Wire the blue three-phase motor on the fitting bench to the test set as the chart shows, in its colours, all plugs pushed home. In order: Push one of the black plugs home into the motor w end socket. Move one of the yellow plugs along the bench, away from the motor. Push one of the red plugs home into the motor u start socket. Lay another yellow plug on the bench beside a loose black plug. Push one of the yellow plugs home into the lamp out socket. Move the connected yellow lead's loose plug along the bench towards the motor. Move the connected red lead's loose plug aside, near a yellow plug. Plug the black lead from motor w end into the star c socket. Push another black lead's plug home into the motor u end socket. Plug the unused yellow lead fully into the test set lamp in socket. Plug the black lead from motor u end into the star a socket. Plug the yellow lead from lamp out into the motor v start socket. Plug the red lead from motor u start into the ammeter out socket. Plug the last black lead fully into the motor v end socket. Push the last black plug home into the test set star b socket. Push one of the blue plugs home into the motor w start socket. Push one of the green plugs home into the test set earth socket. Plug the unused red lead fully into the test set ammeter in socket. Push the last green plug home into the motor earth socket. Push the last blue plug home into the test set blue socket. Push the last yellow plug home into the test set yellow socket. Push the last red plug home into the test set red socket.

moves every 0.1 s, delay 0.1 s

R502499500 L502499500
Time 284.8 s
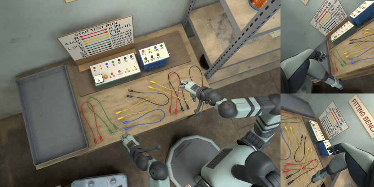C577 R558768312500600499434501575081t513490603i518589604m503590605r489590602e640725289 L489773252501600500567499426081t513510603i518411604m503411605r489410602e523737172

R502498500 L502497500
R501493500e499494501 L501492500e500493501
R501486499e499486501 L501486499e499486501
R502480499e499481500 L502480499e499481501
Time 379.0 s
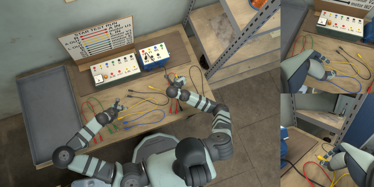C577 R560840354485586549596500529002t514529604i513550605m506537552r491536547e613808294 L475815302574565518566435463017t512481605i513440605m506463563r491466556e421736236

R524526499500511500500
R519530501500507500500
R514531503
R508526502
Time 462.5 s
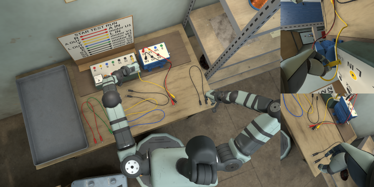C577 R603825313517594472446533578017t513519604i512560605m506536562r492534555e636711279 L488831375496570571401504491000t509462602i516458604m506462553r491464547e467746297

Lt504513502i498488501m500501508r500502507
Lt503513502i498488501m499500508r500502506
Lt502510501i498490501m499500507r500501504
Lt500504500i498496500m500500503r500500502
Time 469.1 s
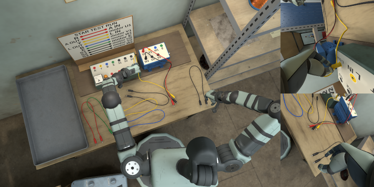C577 R603825313517594472446533578017t513519604i512560605m506536562r492534555e636712279 L488830372496569572400504491000t510469605i514455606m505462553r491464548e466745297

hold
L496509499
hold
L495509498
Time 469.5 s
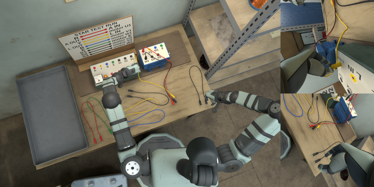C577 R603825313517594472446533578017t513519604i512560605m506536562r492534555e636712279 L489830373497569572400504491000t509470605i515456606m505462553r491464547e466745297

L495509497
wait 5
L498503498
L499498498
L500498498t504488496i501510496m500500502r500501501
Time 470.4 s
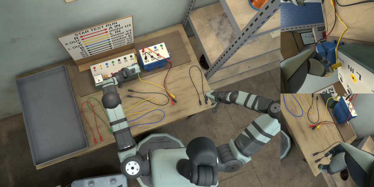C577 R603825313517594472446533578017t513519604i512560605m506536562r492534555e635712279 L489830372496569572401504491000t510470605i515456606m505462553r491464547e466745297

Lt502499498i499497499m500501506r500501504
Lt502506499i498488499r500503506
Lt502508499i499488499m500500505r500502506
Lt502508500i499488500m500499503r500501504
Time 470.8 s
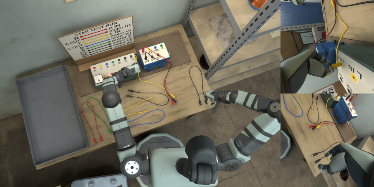C577 R603825313517594472446533578017t513519604i512560605m506536562r492534555e636711279 L488830372496570571401504491001t512471604i514453605m505463558r492465551e467743297

Lt500504500i499495500m500500502r500500503
L500499500m500500502
L500499499t500502500i500498500
L500499495t500503500i500497500
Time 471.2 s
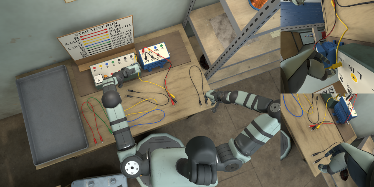C577 R603825313517594472446533578017t513519604i512560605m506536562r492534555e636711279 L488830372496570571401503491013t513478604i513443605m505463561r492467555e467743297

L500497490m500500501
L501496485
L501494482
L501486480
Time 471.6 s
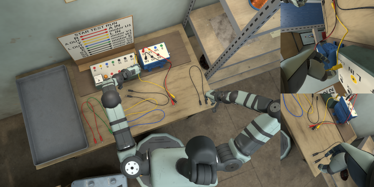C577 R603825313517594472446533578017t513519604i512560605m506536562r492534555e636711279 L489829369496570571401504491017t513481604i513440605m505463562r492466556e467740296

L500480481
L501485488
L500495495
hold
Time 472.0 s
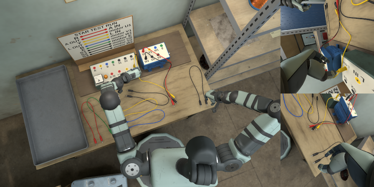C577 R603825313517594472446533578017t513519604i512560605m506536562r492534555e636711279 L489823362496570571401504490017t513481604i513440605m505463562r492466556e467732294

hold
hold
hold
L503488497
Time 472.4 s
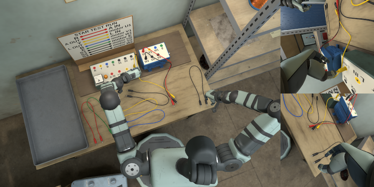C577 R603825313517594472446533578017t513519604i512560605m506536562r492534555e636712279 L489823362496570571401504491017t513481604i513440605m505463562r492466556e467732294

L506477496499500500500
L513474494493498498500e506476491
L520476491488495494500e508476491
L524482489485494493500
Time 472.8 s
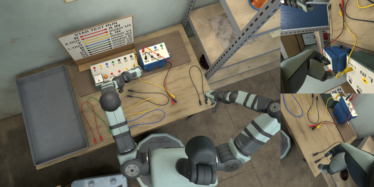C577 R603825313517594472446533578017t513519604i512560605m506536562r492534555e636712279 L492815361496573568401505489017t513481604i513440605m505463562r492466556e468724291

L527488488484494493500
L528493487484494492500
L528497487484494492500
L528501487485494492500
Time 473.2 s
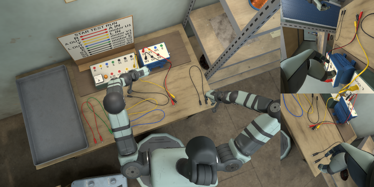C577 R603825313517594472446533578017t513519604i512560605m506536562r492534555e636712279 L504810355500587549403512478017t513481604i513440605m505463562r492466556e474716288

L528505487485495492500
L528508487484495493500
L526510488484494493500
L526512488484494492500
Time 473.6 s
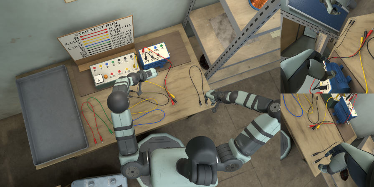C577 R603825313517594472446533578017t513519604i512560605m506536562r492534555e636712279 L516813349507596527407516466017t513481604i513440605m505463562r492466556e478717290

L524514489485494492500
L523516489485494492500
L522518489485494492500
L521520490485494493500
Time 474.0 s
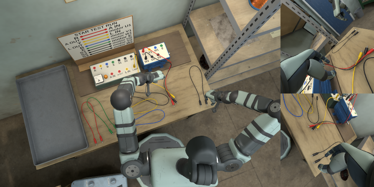C577 R603825313517594472446533578017t513519604i512560605m506536562r492534555e636712279 L528819344517598505413517453017t513481604i513440605m505463562r492466556e480723293

L520521491485494493500
L518523491485494492500
L517525492485494492500
L515526493485494492500
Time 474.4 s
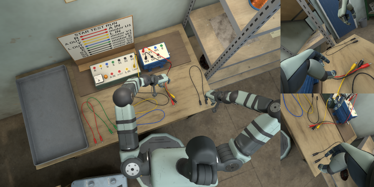C577 R603825313517594472446533578017t513519604i512560605m506536562r492534555e636712279 L538829340528595484420514442017t513481604i513440605m505463562r492466556e480734298

L513527493484494492500
L511529494484494492500
L509530495485494492500
L506529497487494493500
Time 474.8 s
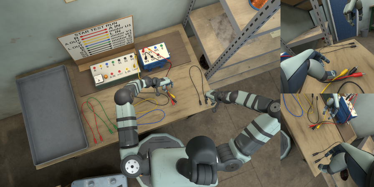C577 R603825313517594472446533578017t513519604i512560605m506536562r492534555e636711279 L544841337541584465427508432017t513481604i513440605m505463562r492466556e480751301

L503526498488495494500
L501521498491496495500
L500516498494497497500
L500508498
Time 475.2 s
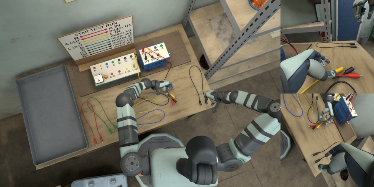C577 R603825313517594472446533578017t513519604i512560605m506536562r492534555e636711279 L547852336551573454432501426017t513481604i513440605m505463562r492466556e480769300

L500502499
hold
hold
L500499498500500499500
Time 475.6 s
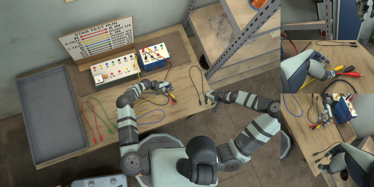C577 R603825313517594472446533578017t513519604i512560605m506536562r492534555e636712279 L547855336552571453433500426017t513481604i513440605m505463562r492466556e480772299

hold
L499499499500500500500
hold
L500499498
L504499495
